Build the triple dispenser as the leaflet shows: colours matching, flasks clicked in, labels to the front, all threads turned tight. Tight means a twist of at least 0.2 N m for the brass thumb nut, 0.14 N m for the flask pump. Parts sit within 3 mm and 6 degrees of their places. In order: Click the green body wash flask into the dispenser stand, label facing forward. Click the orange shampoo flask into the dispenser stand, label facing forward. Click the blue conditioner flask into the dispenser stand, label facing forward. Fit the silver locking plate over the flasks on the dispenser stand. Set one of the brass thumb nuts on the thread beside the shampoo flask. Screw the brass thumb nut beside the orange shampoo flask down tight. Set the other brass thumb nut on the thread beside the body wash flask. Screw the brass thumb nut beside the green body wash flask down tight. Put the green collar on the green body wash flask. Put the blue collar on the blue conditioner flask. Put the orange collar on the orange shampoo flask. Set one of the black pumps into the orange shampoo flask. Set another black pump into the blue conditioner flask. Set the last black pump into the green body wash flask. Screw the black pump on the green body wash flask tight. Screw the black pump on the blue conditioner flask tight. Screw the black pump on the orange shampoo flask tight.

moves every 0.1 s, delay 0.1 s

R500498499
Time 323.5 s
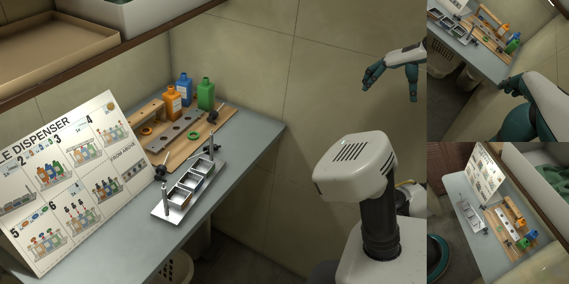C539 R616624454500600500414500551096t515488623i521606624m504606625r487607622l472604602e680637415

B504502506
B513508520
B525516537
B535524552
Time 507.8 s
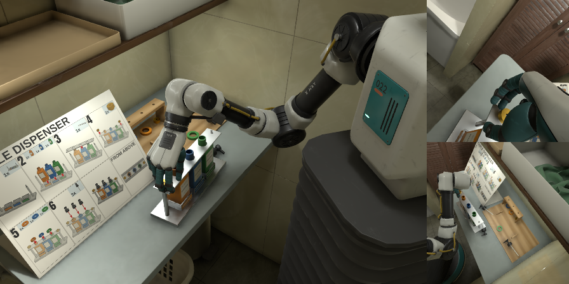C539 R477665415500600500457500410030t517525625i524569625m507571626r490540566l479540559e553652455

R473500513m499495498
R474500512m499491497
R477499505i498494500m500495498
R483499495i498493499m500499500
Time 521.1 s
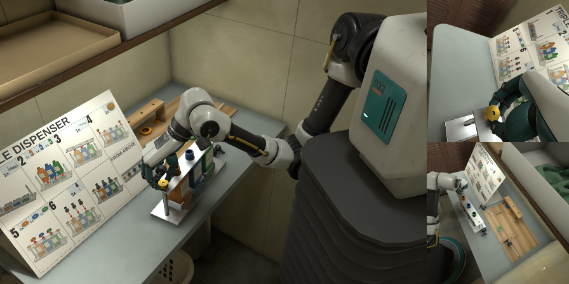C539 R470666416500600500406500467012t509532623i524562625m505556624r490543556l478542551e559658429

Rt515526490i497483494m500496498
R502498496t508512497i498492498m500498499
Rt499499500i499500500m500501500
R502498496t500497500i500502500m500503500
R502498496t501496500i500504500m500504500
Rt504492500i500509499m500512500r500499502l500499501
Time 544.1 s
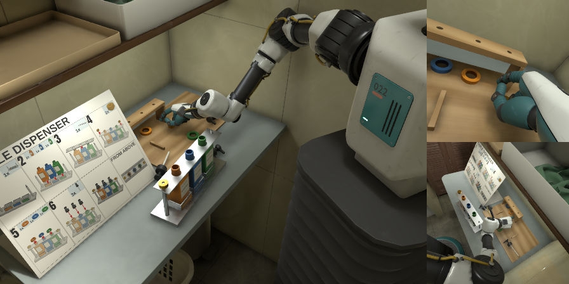C539 R469693506467594502443479580000t533578594i528610621m505540564r490538559l478537555e557602506

R522477484503525499500e490495499
R513481483499526493500e505523495
R505487488494527488500e504532491
R499492497491525486500e494527489
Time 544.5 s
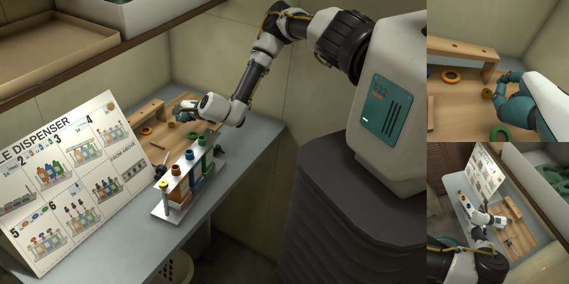C539 R477685501472595515472477593000t533578594i528610621m505540564r490538559l478537555e554600506

R490501511489521487500e489523488
R484509523489517491500e490526487
R484513526492513496500
R488511521496508499500
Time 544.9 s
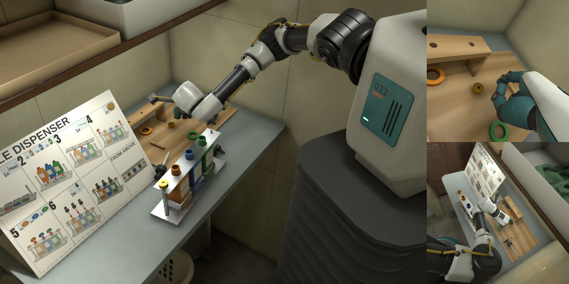C539 R475686504493600506500494600000t533578594i528610621m505540564r490538559l478537555e551611501

R495505511
R499500503
R501498500501500501500
hold
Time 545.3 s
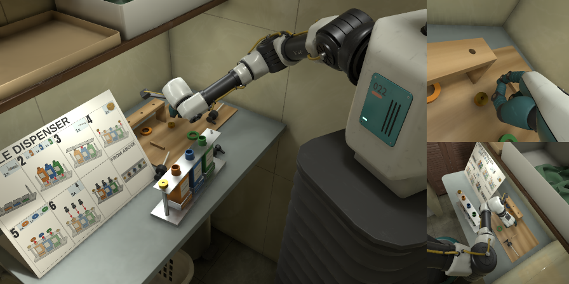C539 R472690510494600503507498600000t533578594i528610621m505540564r490538559l478537555e550617498

hold
hold
Rt499493508m500499504
Rt497472525i498498502m500500523r500500501
Rt491443531i496497502m500526552r500500502l501501501
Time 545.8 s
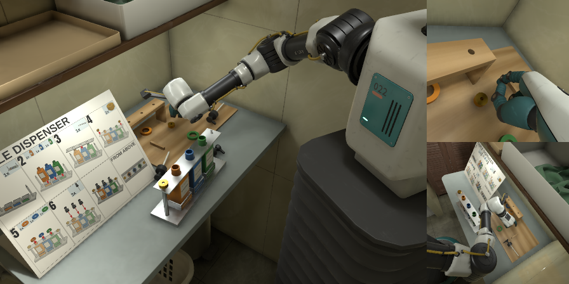C539 R472690510493600503507497600000t533577596i528610621m505540565r490538559l478537555e550617498

Rt487427520i496496502m500559553r500501505l501500502
Rt486440505m501557532l501501504
Rt490465497i499499501m501540508
Rt495485497m501517500r500501502l500501502
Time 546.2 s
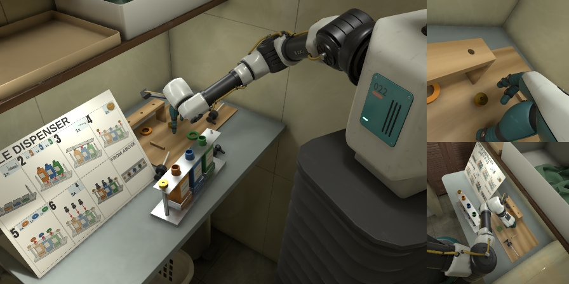C539 R472690510493600503507497600080t520503627i524606624m506589626r490539563l479538557e550617498

Rt498494498
Rm500503499
R499498499500501500500t500509501i500495501m500495499r500501502
R496496503500504499500t500516501i500488501m500489500
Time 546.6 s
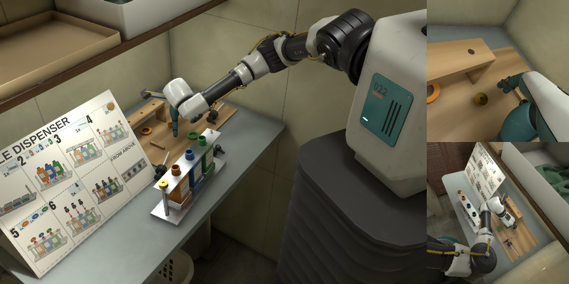C539 R472690510493600503507497600096t515488623i524606624m506606625r490539565l478539559e550617498

R492494508500507498500t500515501i500487501m500488500
R490494510500509498500t500512500i500489500m500487500
R489495509500509498500t500513500i500489500m500488500
R490497507499508499500t500514500i500489500m500488500
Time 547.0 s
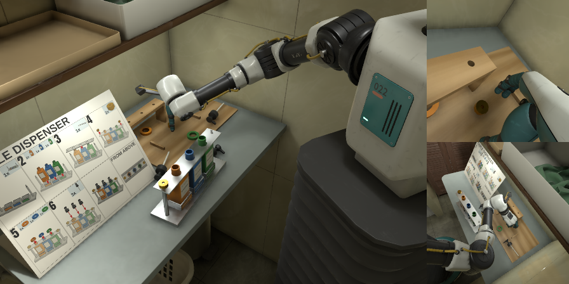C539 R469688513496600503516498599071t515506625i524591626m506592625r490540566l478539559e547622494

R492498505499507499500t500511500i500489500m500488500
R495498504499505498500t500503500i500490500m500490500
R496499502498503498500t500502500i500495500m500495500
Rt500502500
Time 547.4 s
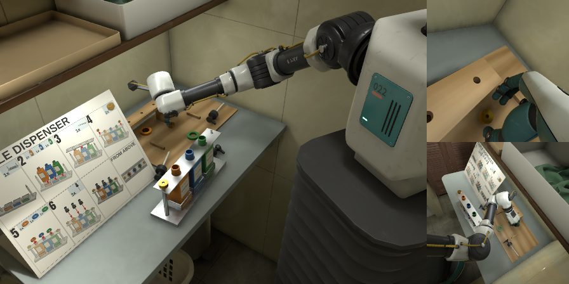C539 R466688516499600501526499597043t515519625i524577626m506576625r490540566l478539559e541626487

R500498499500501499500t501518496i499492498m500492498r500500498l500501499
Rt500505499i500495499m500497499r500500499l500501500
R501498499500500500500t500496500i500501500m500501500
Rr500500501l501500501
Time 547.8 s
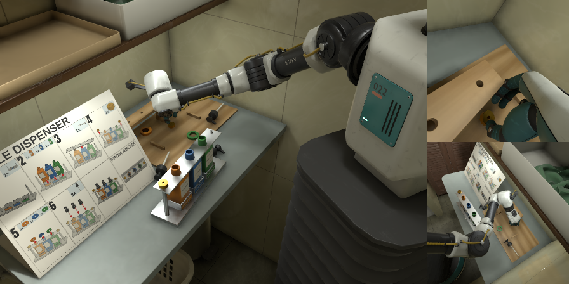C539 R465688517500600500527500596025t516530623i523569624m506570624r490540565l478539559e539627486

Rm500502501
Rt500498501
hold
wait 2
R502498499
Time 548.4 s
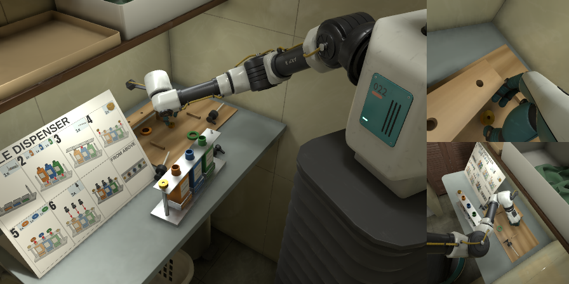C539 R465688517500600500527500596038t515520625i523574625m506573625r490540566l479539560e539627486

hold
hold
hold
R501500499
R502502498
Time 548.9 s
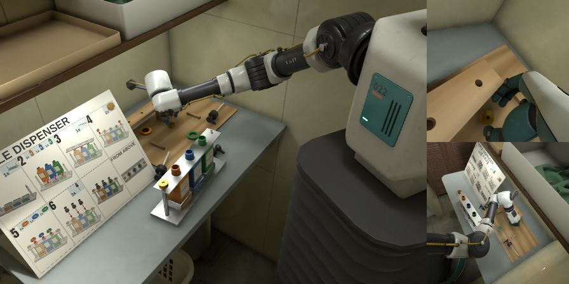C539 R465688517500600500527500596038t515520625i523574625m506573625r490540566l479539560e540627486

R502505498
R502507498
R501508499
R500508499
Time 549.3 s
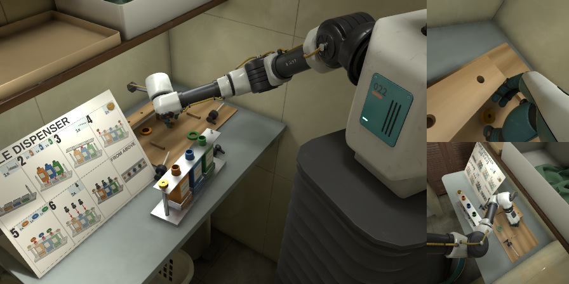C539 R466690516500600500527500596038t515520625i523574625m506573625r490540566l479539560e540629485

R500506499
R501505499
hold
hold
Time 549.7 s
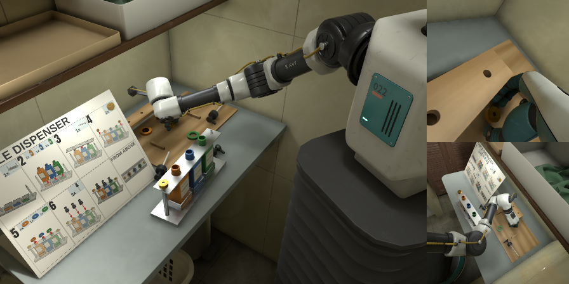C539 R466694516500600500527500596038t515520625i523574625m506573625r490540566l479539560e539631483

hold
Rt500506500i500496500m500495500
hold
Rt500506500i500496500m500495500
Rt500505500i500496500m500495500
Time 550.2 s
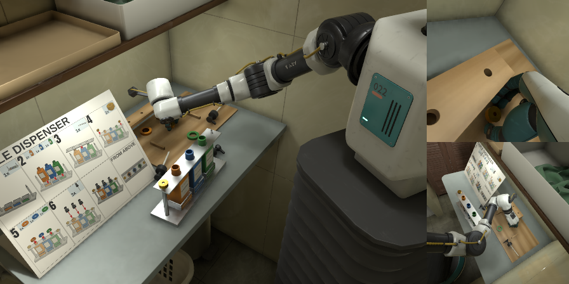C539 R466694516500600500527500596031t515525625i523571625m506570625r490540566l479539560e539631482

Rt500505500i500496500m500495500
Rt500505500i500496500m500495500
Rt500500499i500496500m500498500
Rt500502499i501500500
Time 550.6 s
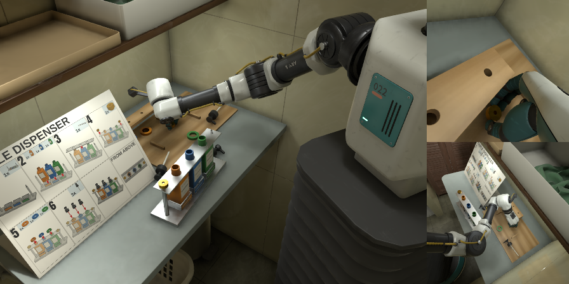C539 R466694516500600500527500596022t515529625i523566625m506565626r490540566l479539560e539631482

Rt500507498i500499499m500497498r500500499l500500499
Rt501512497i499497499m500495498r500500497l500500497
Rt501512497i499496499
Ri499495499r500500497l501500497
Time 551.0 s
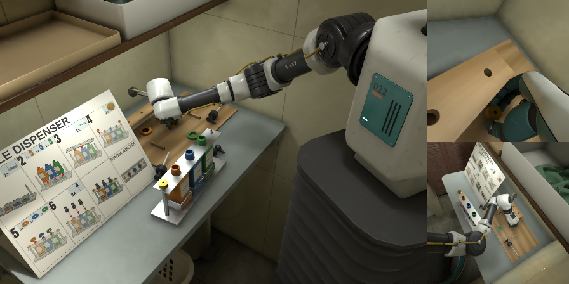C539 R466694516500600500527500596020t515530624i524566625m506564625r490540565l479539558e539631482

Rr500500497
Rm500494498r500500497l501501498
Rr500500497l500500498
R501495499r500500497l500500498
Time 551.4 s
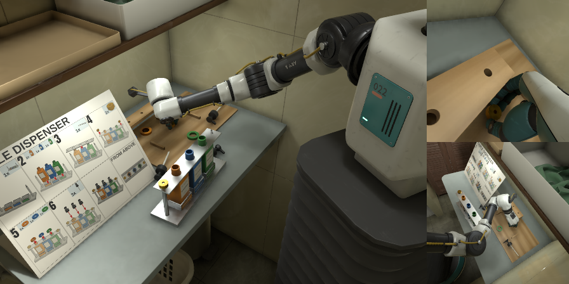C539 R466694516500600500527500596019t516531624i524566625m506564625r490540561l479540555e539631482

R501489499t500511497i499494499l500500498
R501483497502500501500r500501498l500501498
R503479492506499502500
R503476482507494502500
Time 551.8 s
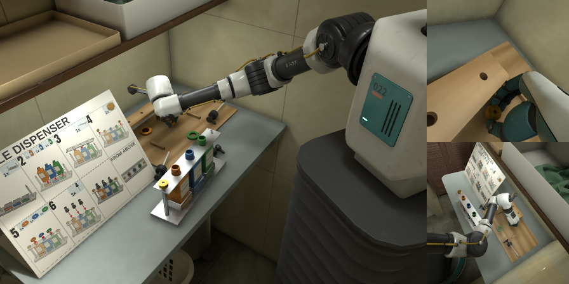C539 R466691516499600501527499596019t515531624i524566626m507564625r490540558l479540552e540629485

R500473468504487500500t501511497r499501499l500501499
R495471458501482498500
R491470452498478497500
R489470450497475496500r500502499
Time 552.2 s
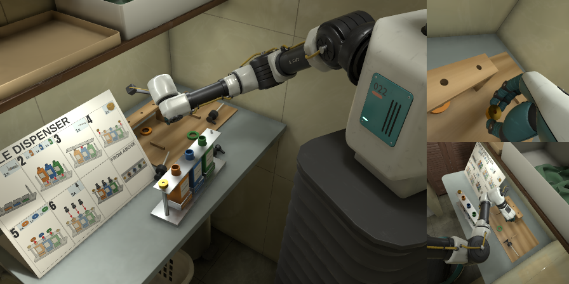C539 R466682507497600507515493599019t515531624i523566626m507564625r490541557l478541551e544627489

R487470450496473496500
R486470450496473496500
R486469449497472497500
R486469449497471497500
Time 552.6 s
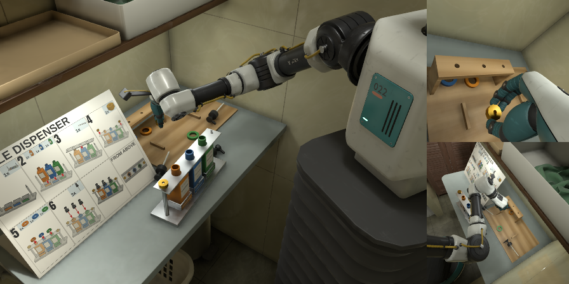C539 R460669484501600502474498596019t515531624i523566626m507564625r490543556l478542551e542628487

R486470451497471498500
R486470452498472499500
R487470451498471500500
R487471453499472501500
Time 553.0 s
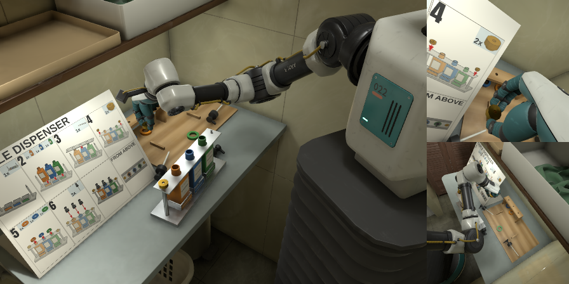C539 R454656464504600500437502578019t515531624i523566626m507564625r490543556l478542551e537634477

R487473456499474502500
R489477463500478502500
R492483471500483502500
R496489482500489501500
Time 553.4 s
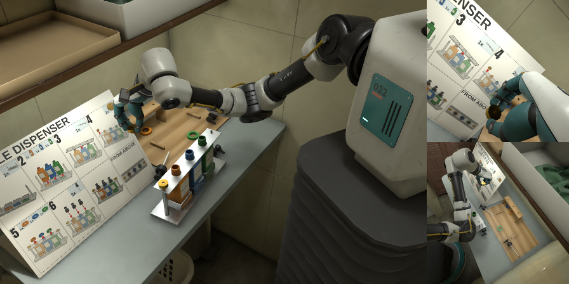C539 R448646446502600500413502549019t515531624i523566626m507564625r490543556l478542551e530640464

R499494492
hold
R501498499
Rt502511498i499494498
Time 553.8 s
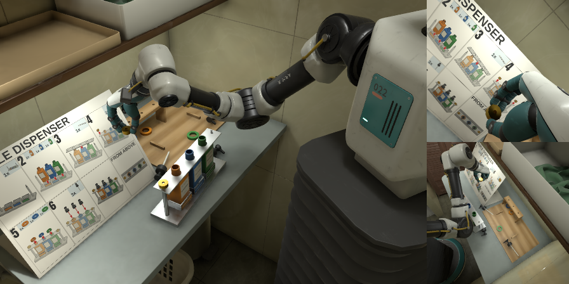C539 R447643442501600500408501540019t515531624i523566626m507564625r490543556l478542551e528641460

B499501497
B496505486
B491510472
B486514458
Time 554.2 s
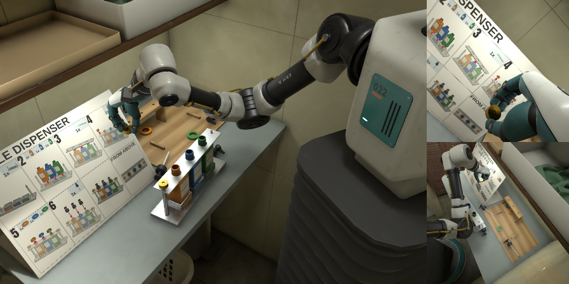C539 R448643444502600500409501542019t516530625i523565625m507563625r490543556l478542551e530641460

B483519445
B481522436
B479524430
B478525428
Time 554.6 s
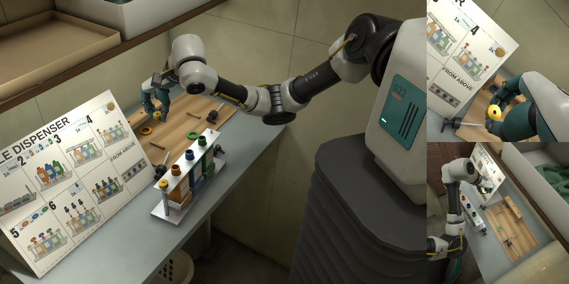C539 R465643458501600500415501553019t516531625i523565625m507563625r490543556l478542551e552641465

B478526428
B480524432
B482521438
B484518448
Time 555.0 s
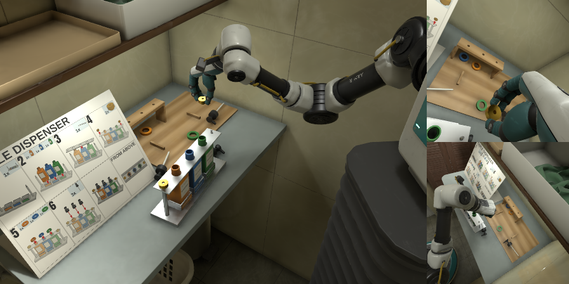C539 R500643479501600500430501572019t516530625i523565625m507563625r490543556l478542551e581641465

B488513461
B493508476
B497503491
hold
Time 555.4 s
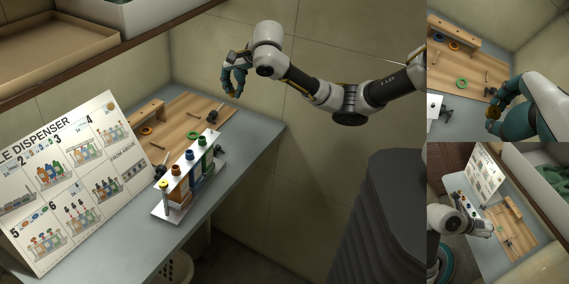C539 R519642486501600500440501580019t516530625i523565625m507563625r490543556l478542551e598641463

hold
hold
Rt500511496
hold
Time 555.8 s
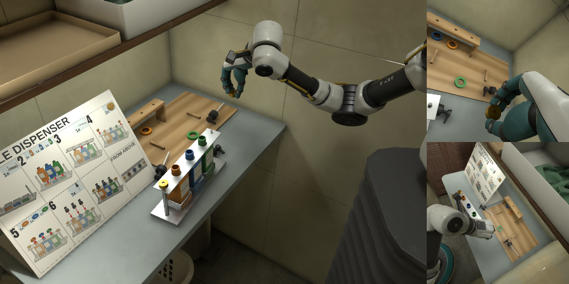C539 R518643487501600499440501580019t516530625i523565625m507563625r490543556l478542551e598641462

hold
hold
hold
R494504493500496500500
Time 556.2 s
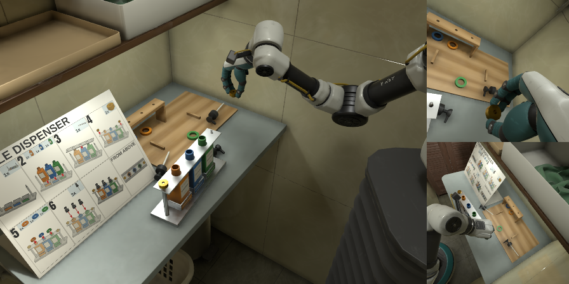C539 R519643486501600500440501580019t516531624i523565625m507563625r490543556l478542551e598641462

R487510486500490500500
R479517477499485500500
R474522472499481501500
R473523472500481501500
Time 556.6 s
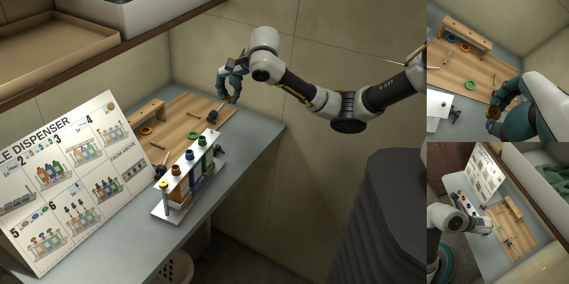C539 R514647481502600499430502572019t516531624i523565625m507563625r490543556l478542551e596644456

R475522474500482502500
R482517481500486502500
R490512488501490501500
R496509493502492499500
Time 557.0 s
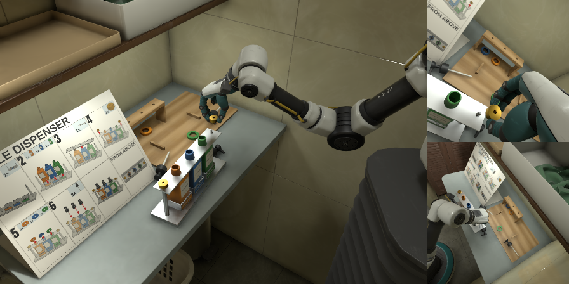C539 R504656472500600499416501554019t516531624i523565625m507563625r490543556l478542551e592648446

R499506497502493498500
hold
R501499499
hold
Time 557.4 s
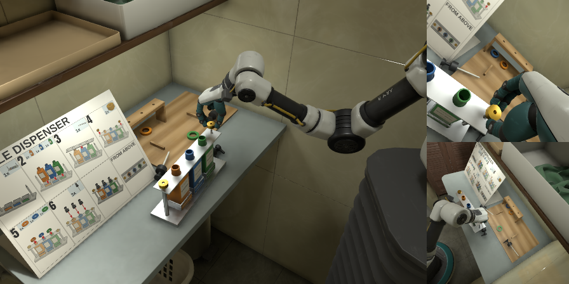C539 R502660470502600501410502544019t516531624i523565625m507563625r490543556l478542551e592649444

hold
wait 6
R501499499499500501500
R501499499498500501500
R501499499498500501500
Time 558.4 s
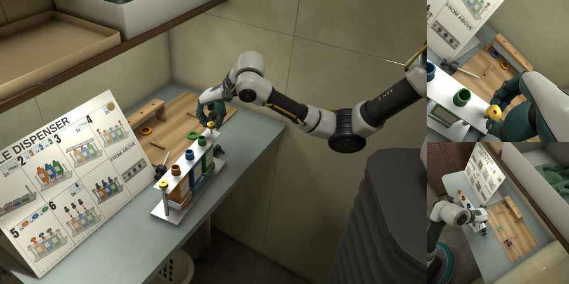C539 R502661470502600500410501544019t516531624i523565625m507563625r490543556l478542551e592649445

R501498499498500502500
R501499499498500502500
R500499499498500501500
R500499499
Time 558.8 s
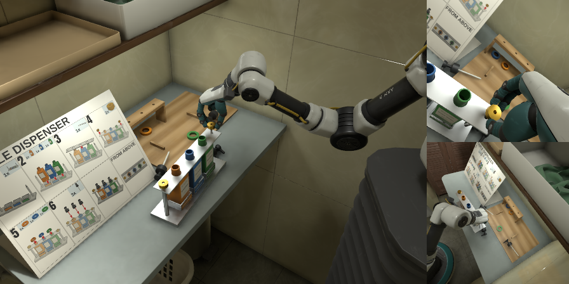C539 R502661470500600498410501544019t516531624i523565625m507563625r490543556l478542551e594649447

R501500499
R501500499
R501501499
R500501499
